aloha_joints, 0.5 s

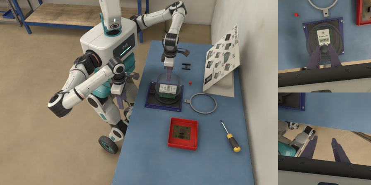R joints 104 66 -74 127 -67 109 -137, 321 -269 179, 0 0 -100, 39 -92 0, 50. L joints 118 16 -99 91 -64 89 -85, 428 29 172, 0 0 -100, 39 -92 0, 25. Torso joints 325. Base. Camera 830 -788 1057, -40 53 -75, 82 56 -5
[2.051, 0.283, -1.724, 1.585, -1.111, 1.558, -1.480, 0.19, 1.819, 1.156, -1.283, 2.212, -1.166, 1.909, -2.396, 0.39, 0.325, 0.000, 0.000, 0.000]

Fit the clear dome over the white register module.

[1.998, 0.289, -1.783, 1.640, -1.167, 1.468, -1.458, 0.00, 1.818, 1.157, -1.284, 2.213, -1.167, 1.907, -2.397, 0.39, 0.325, 0.000, 0.000, 0.000]
